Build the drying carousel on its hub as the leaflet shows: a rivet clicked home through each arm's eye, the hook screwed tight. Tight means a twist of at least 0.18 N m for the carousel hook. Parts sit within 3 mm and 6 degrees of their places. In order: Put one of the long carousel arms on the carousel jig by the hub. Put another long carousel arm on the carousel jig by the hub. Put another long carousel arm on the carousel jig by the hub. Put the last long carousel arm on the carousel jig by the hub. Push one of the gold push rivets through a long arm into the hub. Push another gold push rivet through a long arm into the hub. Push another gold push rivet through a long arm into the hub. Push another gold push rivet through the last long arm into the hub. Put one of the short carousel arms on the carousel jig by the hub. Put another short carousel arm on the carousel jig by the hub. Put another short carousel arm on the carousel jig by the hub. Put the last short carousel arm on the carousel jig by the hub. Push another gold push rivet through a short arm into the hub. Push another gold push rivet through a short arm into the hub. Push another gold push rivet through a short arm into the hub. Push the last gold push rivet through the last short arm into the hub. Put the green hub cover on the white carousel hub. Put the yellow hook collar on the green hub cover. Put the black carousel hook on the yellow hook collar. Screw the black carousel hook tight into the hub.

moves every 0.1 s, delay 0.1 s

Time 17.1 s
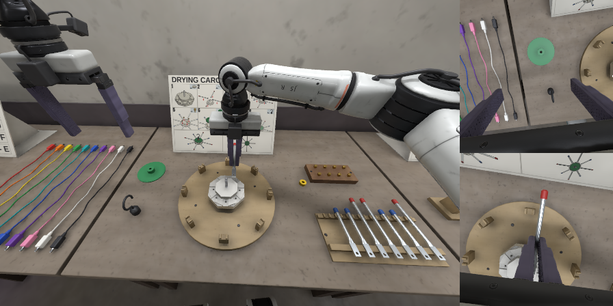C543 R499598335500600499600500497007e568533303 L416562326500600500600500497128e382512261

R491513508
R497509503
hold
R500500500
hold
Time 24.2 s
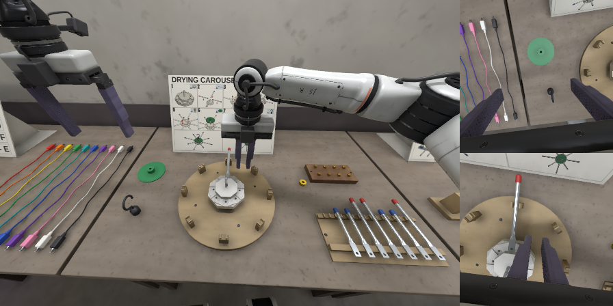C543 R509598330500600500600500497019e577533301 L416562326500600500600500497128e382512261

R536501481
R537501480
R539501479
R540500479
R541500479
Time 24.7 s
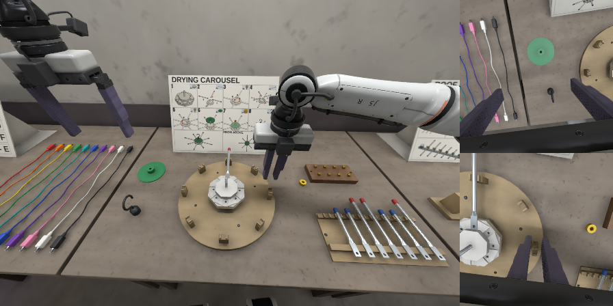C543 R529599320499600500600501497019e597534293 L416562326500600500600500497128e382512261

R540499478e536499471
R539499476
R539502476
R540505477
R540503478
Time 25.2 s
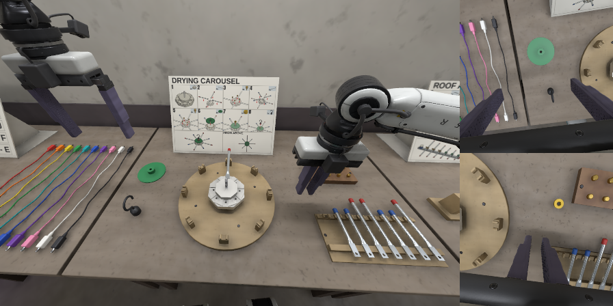C543 R549599308499600500600501497019e617536276 L416563326500600500600500497128e382512261

R539500479
R538500479
R537501480
R535502483
R533503484
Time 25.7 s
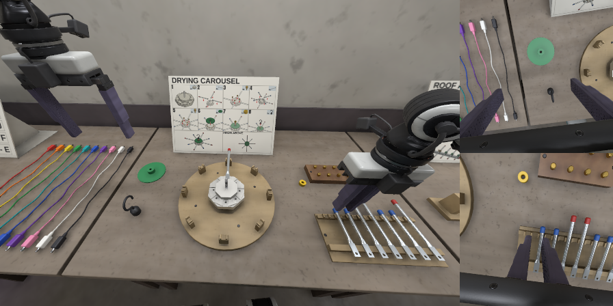C543 R572600296499600500600501497019e631540252 L416563326500600500600500497128e382512261

R531503484
R529504484
R523509487e503507469
R517514490e501507477
R510517494
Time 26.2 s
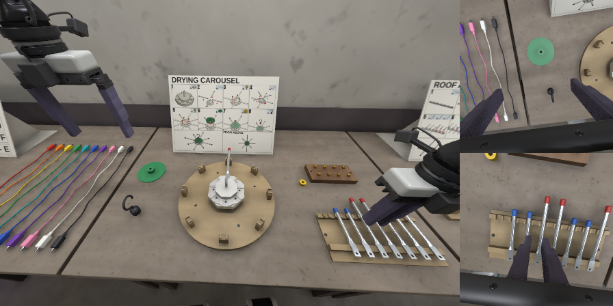C543 R587603288499600500600501497019e635542232 L416562326500600500600500497128e382512261

R504518498
R500517500
R499514500
R500511500
R500508500
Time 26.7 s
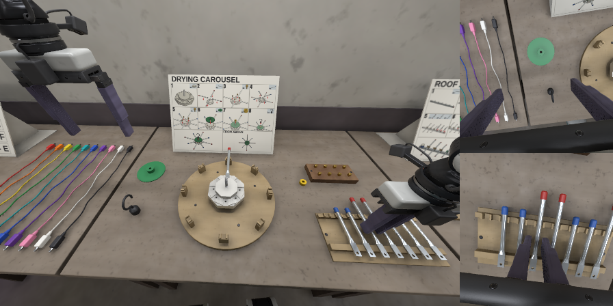C543 R589611287500600499600500497019e635542228 L416561326500600500600500497128e382512261

hold
R500501500
hold
hold
R500500500500500500481
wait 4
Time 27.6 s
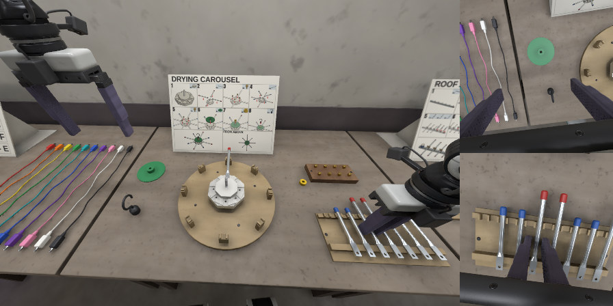C543 R589613287500600499600500497019e635542228 L416562326500600500600500497128e382512261

hold
hold
hold
R499493500
R499485499
R499481500
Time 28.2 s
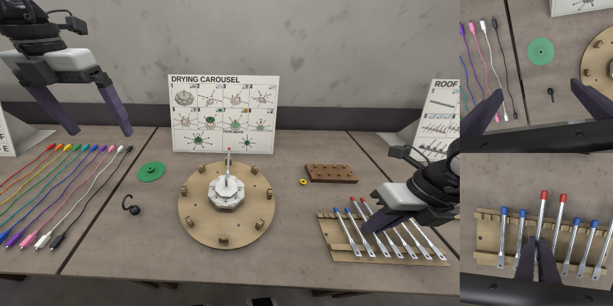C543 R588611287500600500600500497007e635542228 L416562326500600500600500497128e382512261

R499480501500501500500
R496479502500506500500
R491480504500513500500
R484485506500516500500
R477491508500517500500
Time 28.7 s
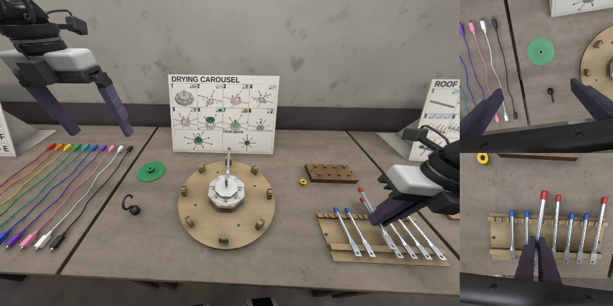C543 R586600288500600500599500484007e635542231 L416561326500600500600500497128e382512261

R471496509500517500500
R468498509500517500500e493493536
R466499510500517501500e491490537 Le500497500
R466500513500517501500
R466501515500518501500
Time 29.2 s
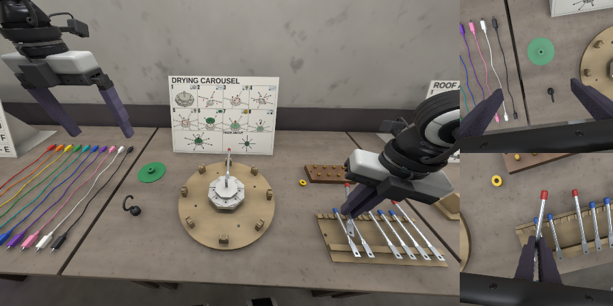C543 R569599294500600500588499453007e632539250 L416562326500600500600500497128e382512261

R465502514500518501500
R466502514501517500500
R466501514501517500500
R466500513500517501500e477493532
R466499512500517501500
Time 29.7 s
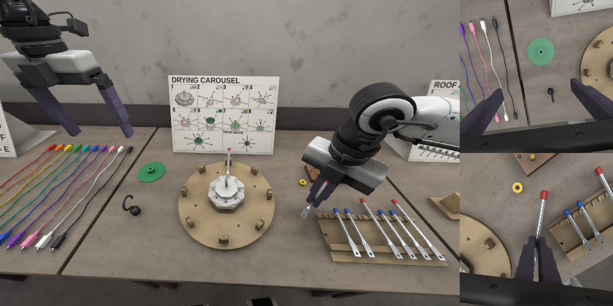C543 R550599301501600500568499427007e621537271 L416562326500600500600500497128e382512261

R467499511501517501500
R468500511501517501500
R470500511500517500500
R472500511500518500500
R473500511501517500500
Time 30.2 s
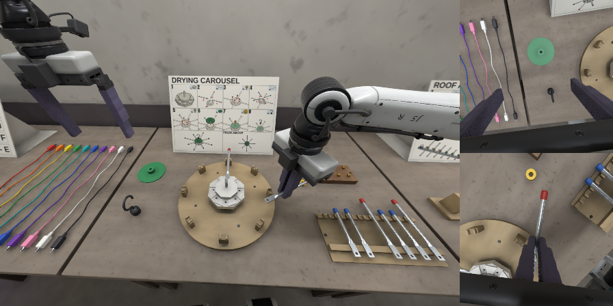C543 R533599307501600499541499409007e607534286 L416563326500600500600500497128e382512261

R475499510501517501500e478494514
R477500508500517501500
R480502507500517501500
R486507505501517500500
R492509503501516500500
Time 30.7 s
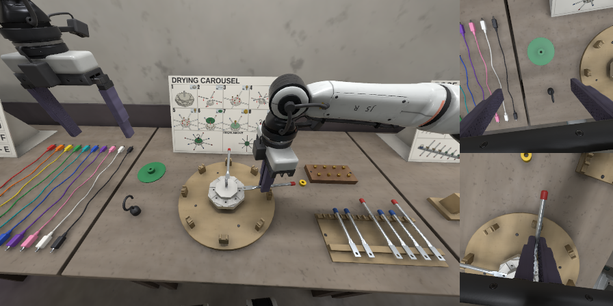C543 R521600312500600500509500400007e595532294 L416563326500600500600500497128e382512261

R497509501500510500500
R500507500
R500505500
R500503500
hold
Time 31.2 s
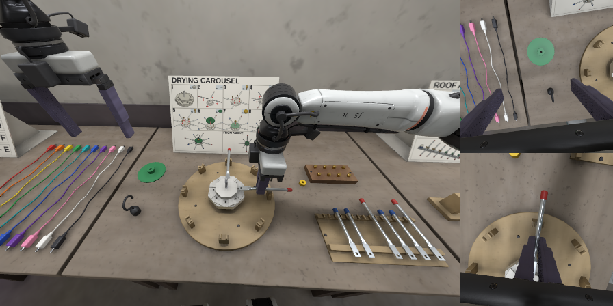C543 R519604313500600500497500400007e592534296 L416562326500600500600500497128e382512261

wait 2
R499501500
R498503500
R498503501
R499503501
R499503501
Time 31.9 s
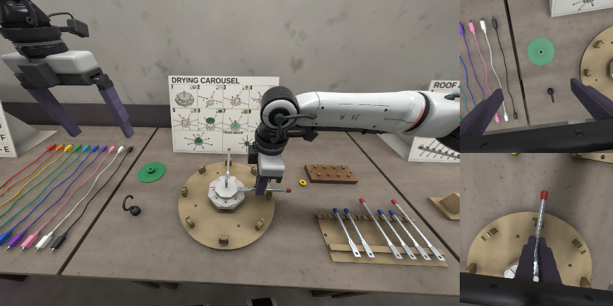C543 R519605313500600500497500400007e592535296 L416562326500600500600500497128e382512261

R499502500
R500501500
hold
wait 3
R499500501
R499501501
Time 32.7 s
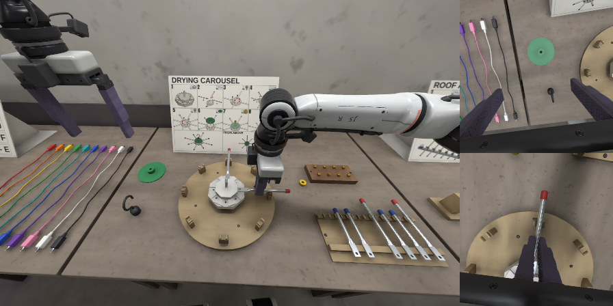C543 R518606313500600500497500400007e592535296 L416562326500600500600500497128e382512261

R500502500
R500502500
R500502500
hold
hold
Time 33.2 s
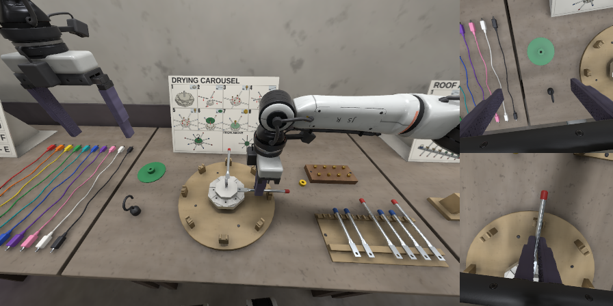C543 R518607313500600500497500400007e591536296 L416562326500600500600500497128e382512261

R500501499
hold
R500500500
hold
hold
R500500500500500500514
R500500500500500500512
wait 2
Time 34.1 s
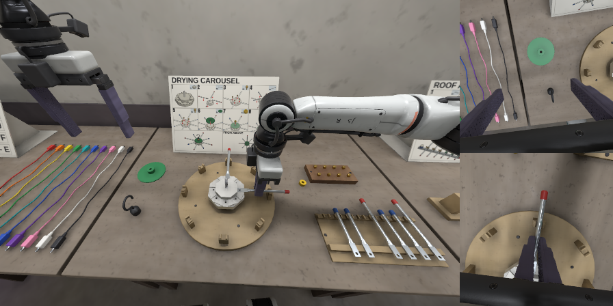C543 R518607313500600500497500400007e591536296 L416562326500600500600500497128e382512261

hold
hold
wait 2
R499491500
R500483500500499500500
R506481498500495500500
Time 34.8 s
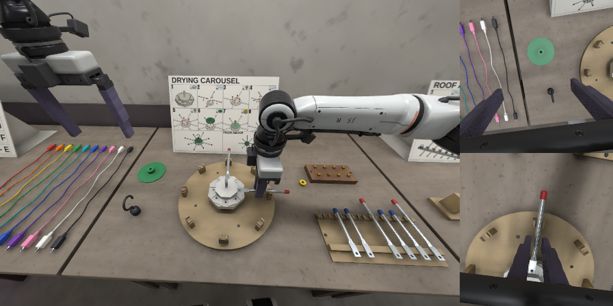C543 R518606313500600500497500400019e591535296 L416562326500600500600500497128e382512261

R514484495500490500500
R522491493500486500500
R528497491500483500500
R532499490500482500500
R533499490500483500500
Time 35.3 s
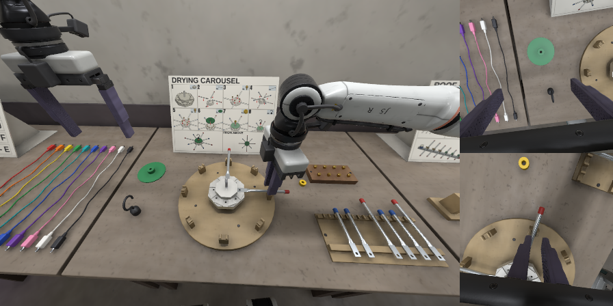C543 R527599310500600500517500402019e600533291 L416563326500600500600500497128e382512261

R536500488499483500500
R539501486499483499500e532502470
R540502486500483499500
R539502487500482499500
R539501487499482499500
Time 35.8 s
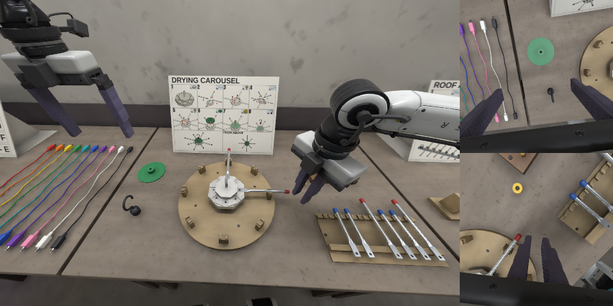C543 R545599304499600500546501411019e618535276 L416562326500600500600500497128e382512261

R540500488499483500500
R541500487500483500500
R541500486500482499500
R540500486500482499500
R539501487499482499500
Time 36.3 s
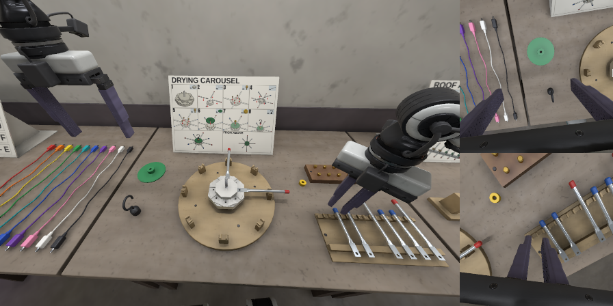C543 R567600297499600501572501431019e631539253 L416562326500600500600500497128e382512261

R537501488499483499500
R535501489500483499500
R533502490500482499500
R530504491500482499500e501507472
R524509493500482500500e500506477
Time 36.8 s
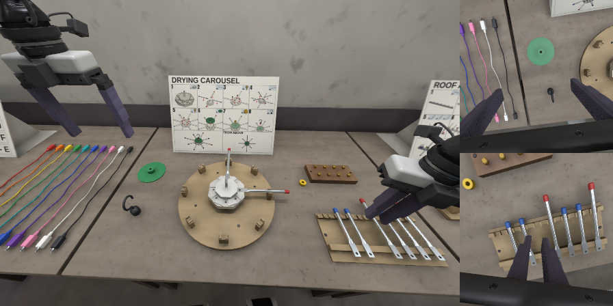C543 R589600290499600500592501462019e635542231 L416562326500600500600500497128e382512261

R517514494500482500500e500505483 Le500501500
R510519497500483499500
R504521499500484499500
R501518499500490499500
R500513500
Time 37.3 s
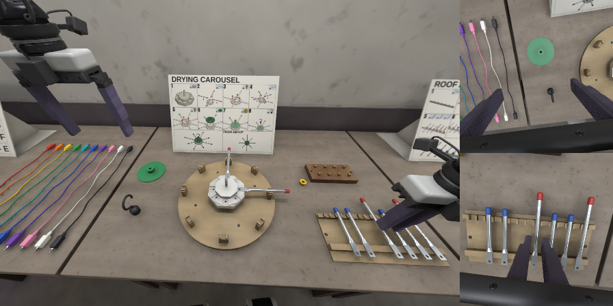C543 R597608287500600500600500494019e635543222 L416562326500600500600500497128e382512261

R499510500500500500500
R499508500
R500505500
hold
hold
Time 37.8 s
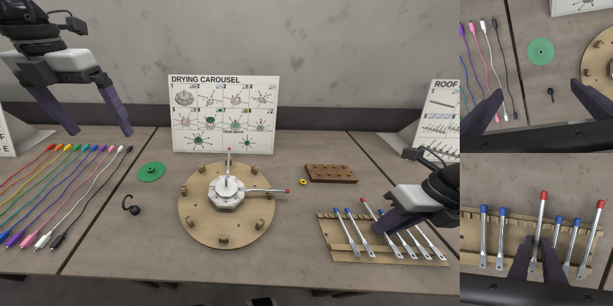C543 R597613287500600500600500497019e635543222 L416562326500600500600500497128e382512261

hold
R500499500500500500481
hold
R500500500
hold
hold
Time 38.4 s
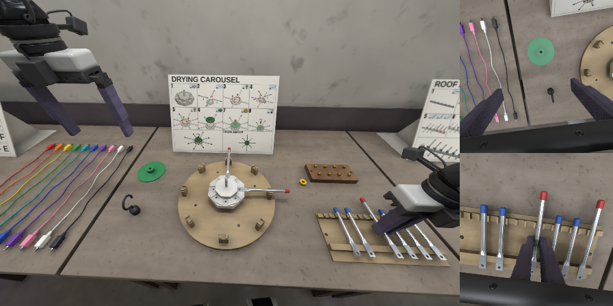C543 R597613287500600500600500496013e635543222 L416562326500600500600500497128e382512261

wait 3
R500496500
R500491499
R499487500
R499486500500501500500
R500486500500507500500
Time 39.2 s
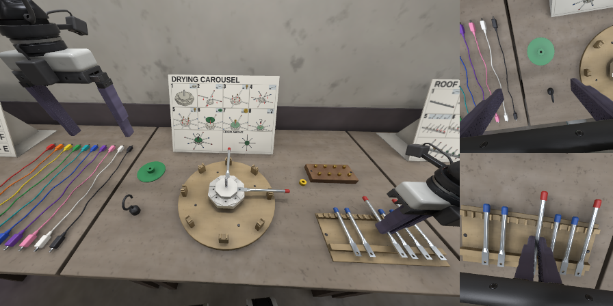C543 R597609287500600500600500496007e635543222 L416562326500600500600500497128e382512261

R500485500500514500500
R497484501500518500500
R494484501500518500500
R489486501499517500500
R485489501499518500500
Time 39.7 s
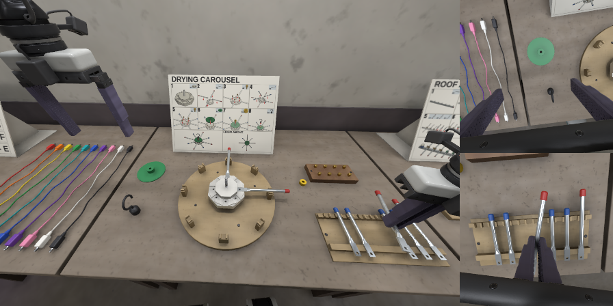C543 R596601287500600500596500472007e635543224 L416562326500600500600500497128e382512261

R482494501500518500500
R481497501500518500500
R478500501500518501500
R476501501500517501500
R475501500500517500500
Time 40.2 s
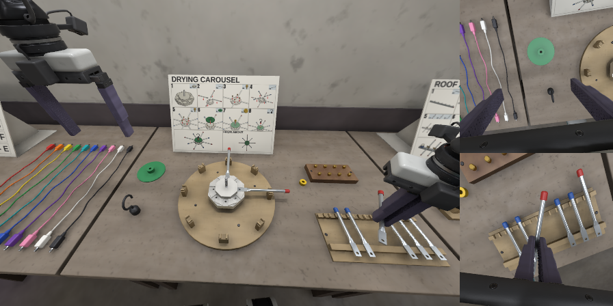C543 R586598288500600500581500441007e635542233 L416562326500600500600500497128e382512261

R474500500500518500500
R474499500500518501500
R474499501500518501500e495494523
R473500500500518500500e494492525
R472499500500518500500e492492527
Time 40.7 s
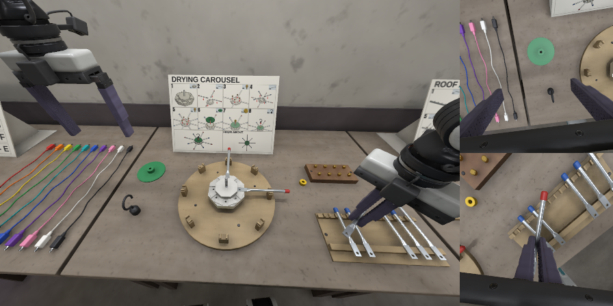C543 R572598288500600500557500418007e633540246 L416562326500600500600500497128e382512261

R472499500500518501500
R473498500500518501500
R473499500500518500500
R473499500500518500500
R473499500500518501500
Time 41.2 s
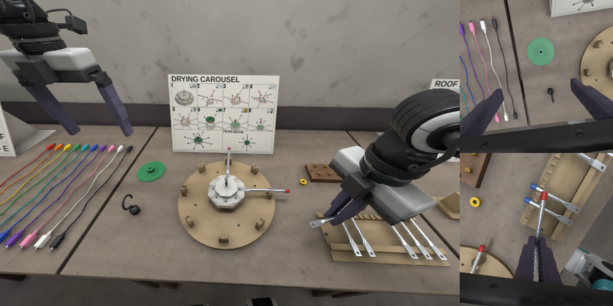C543 R557597288500600500526500403007e627535262 L416561326500600500600500497128e382512261

R472500500500518501500
R472500501500518500500
R474500501501517500500
R484501500501510501500
R494500500500503501500
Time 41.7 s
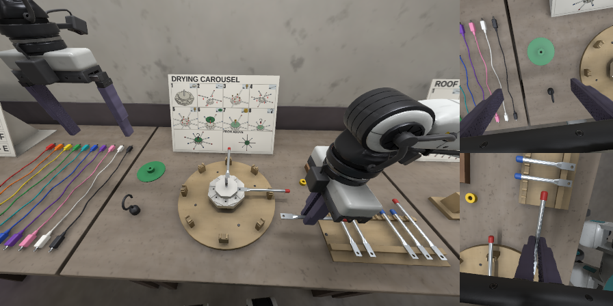C543 R542597288501600500493500400007e616532277 L416561326500600500600500497128e382512261

hold
hold
R489501501500508500500
R478501501500515500500
R473501501500517500500
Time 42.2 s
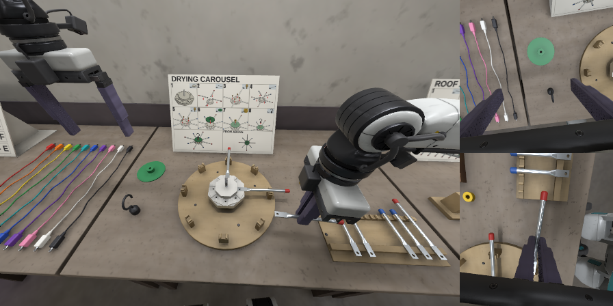C543 R540597288500600500488500401007e613531280 L416561326500600500600500497128e382512261

R473501502500518500500
R474500501500518500500
R475499500501518500500
R475499500501518501500
R475500500500518501500
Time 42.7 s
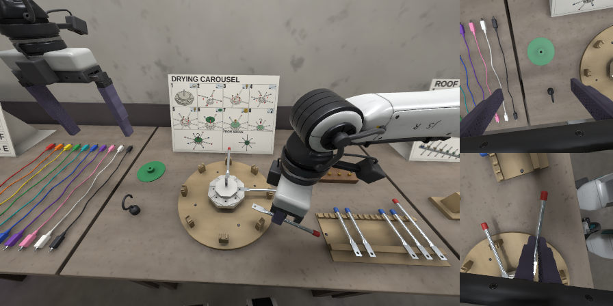C543 R524597289501600500453500412007e599529291 L416561326500600500600500497128e382512261

R476500500500518501500
R477500500500517500500
R478500501500517500500
R479500501500518500500
R479500500500518501500e479492506
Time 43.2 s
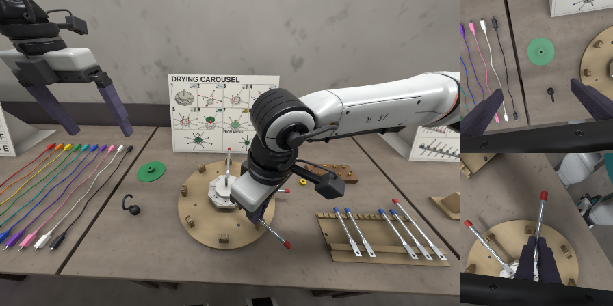C543 R512597289500600500426500432007e586526297 L416561326500600500600500497128e382512261

R479500499500518501500e480492505
R481500500501518500500e480495505
R482500501500517500500
R482500501500517500500
R484501501500518501500
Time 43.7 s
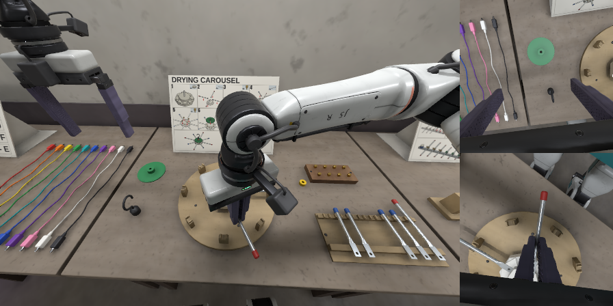C543 R501598289500600500408500461007e574524300 L416562326500600500600500497128e382512261

R485502501501518501500
R487503501500517500500
R492507500500517500500
R497510499500517500500
R499509500500510501500
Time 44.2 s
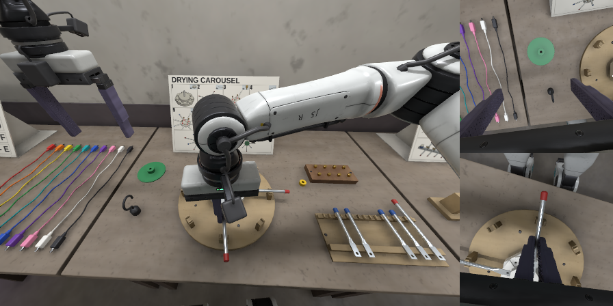C543 R494600289500600500400500494007e567524302 L416562326500600500600500497128e382512261

R500506500500503500500
R501504499
R501503499
hold
R500501500
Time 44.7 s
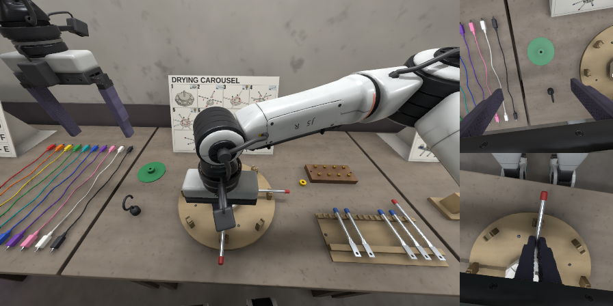C543 R494603288500600500400500503007e566525302 L416562326500600500600500497128e382512261

hold
hold
R500501501
R500503501
R500504501
R500504501
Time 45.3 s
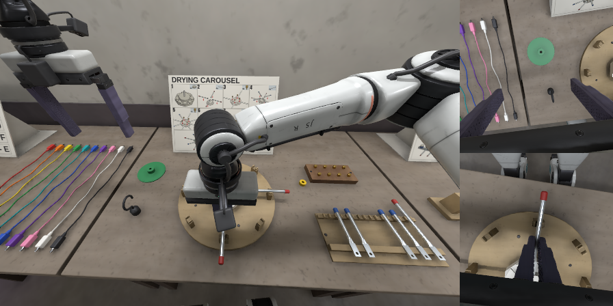C543 R494604289500600500400500503007e566526302 L416562326500600500600500497128e382512261

R500504501
R500503500
hold
hold
R500500500
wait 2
R501501500
R502501500
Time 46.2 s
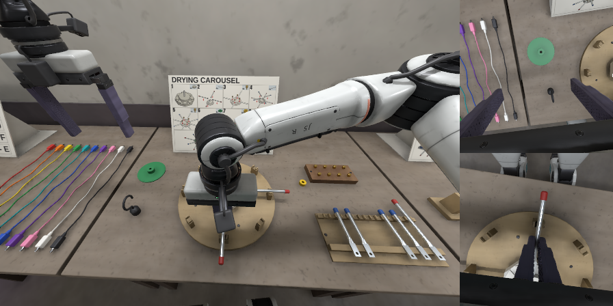C543 R493606289500600500400500503007e566526302 L416562326500600500600500497128e382512261

R502502500
R501502500
R500502500
R500502500
hold
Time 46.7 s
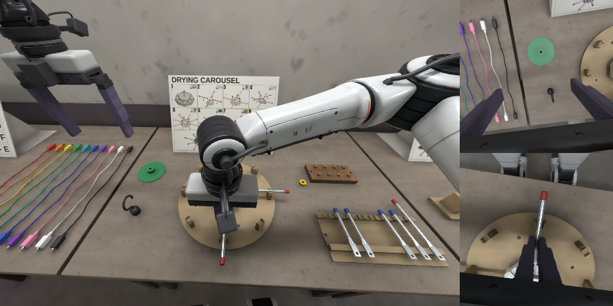C543 R494607289500600500400500503007e567527302 L416562326500600500600500497128e382512261

R501502501
hold
R500500500
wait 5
R501500500500500500514
R501500500500500500512
hold
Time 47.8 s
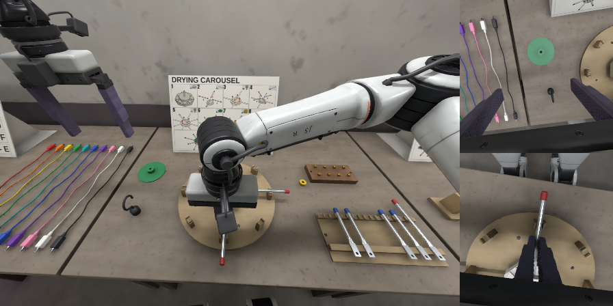C543 R494607289500600500400500503007e567527302 L416562326500600500600500497128e382512261

hold
hold
hold
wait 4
R499493500
R500486500
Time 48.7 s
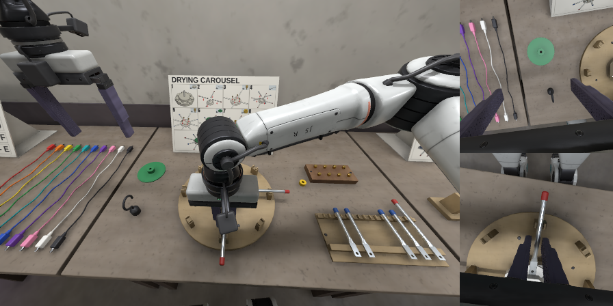C543 R494607289500600500400500503019e567527302 L416562326500600500600500497128e382512261

R502484500
R505486500
R510489500500496500500
R515492500500492500500
R518495499500487500500
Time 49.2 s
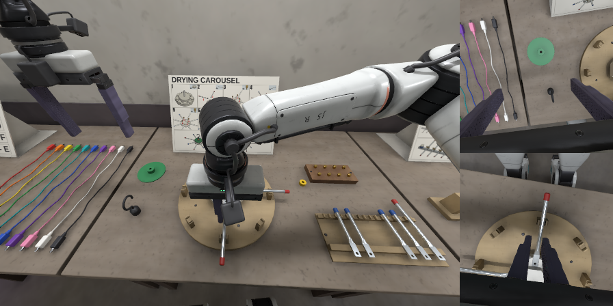C543 R496600289500600500400500501019e570524301 L416562326500600500600500497128e382512261

R520497499500483500500
R522499498500482500500
R523500498500482499500
R524501499500482499500
R525500500499482500500
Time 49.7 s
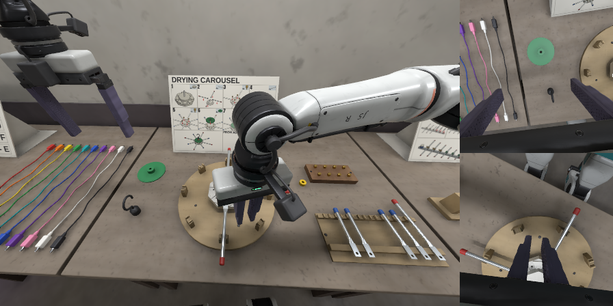C543 R508598288500600501404500471019e582525298 L416562326500600500600500497128e382512261

R526500500499482500500
R527501500500482500500
R527502500500482499500
R528502500500482499500
R529502499500482500500
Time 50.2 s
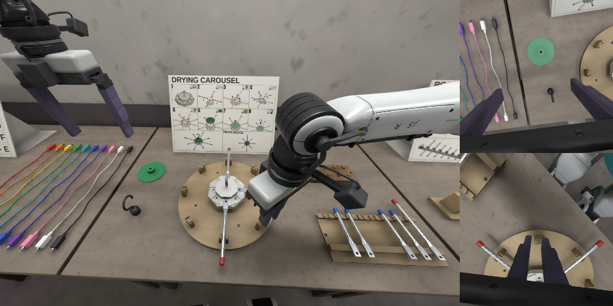C543 R522599289500600500420500440019e597528292 L416562326500600500600500497128e382512261

R530502499500482500500
R531502499500482499500e528503477
R532501499500482499500
R532500498500481500500
R532501497500481500500
